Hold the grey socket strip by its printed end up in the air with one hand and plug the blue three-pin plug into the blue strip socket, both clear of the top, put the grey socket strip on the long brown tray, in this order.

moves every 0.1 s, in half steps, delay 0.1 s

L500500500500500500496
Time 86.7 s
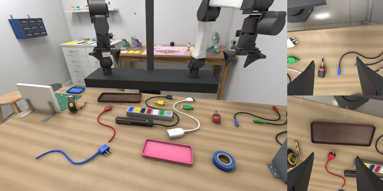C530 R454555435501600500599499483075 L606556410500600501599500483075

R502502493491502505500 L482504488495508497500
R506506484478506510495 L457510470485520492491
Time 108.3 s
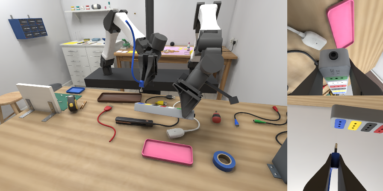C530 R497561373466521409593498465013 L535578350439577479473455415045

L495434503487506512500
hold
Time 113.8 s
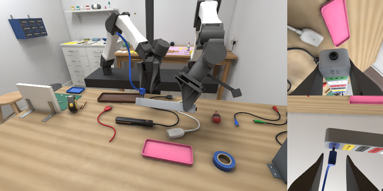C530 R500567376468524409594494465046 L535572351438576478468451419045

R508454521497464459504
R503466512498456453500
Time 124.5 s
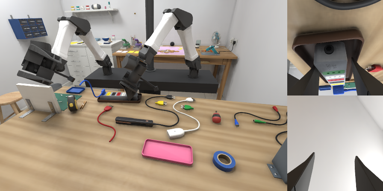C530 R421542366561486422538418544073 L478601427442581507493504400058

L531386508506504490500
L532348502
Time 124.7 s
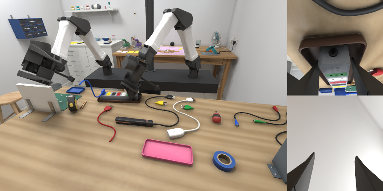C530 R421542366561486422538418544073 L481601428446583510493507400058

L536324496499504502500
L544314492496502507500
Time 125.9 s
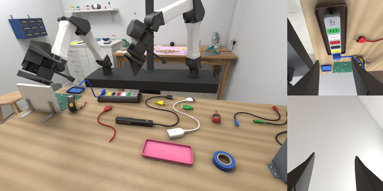C530 R421542366561486422538418544073 L489565427444582507493504400058

hold
hold
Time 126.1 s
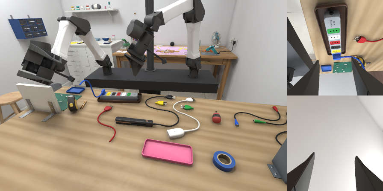C530 R421542366561486422538418544073 L489565427444582507493504400058

hold
hold
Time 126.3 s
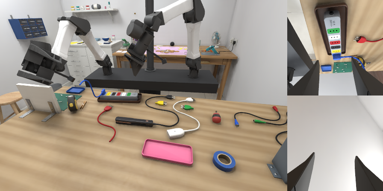C530 R421542366561486422538418544073 L489565427444582507493504400058

hold
hold
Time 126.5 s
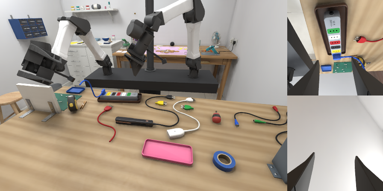C530 R421542366561486422538418544073 L489565427444582507493504400058

done
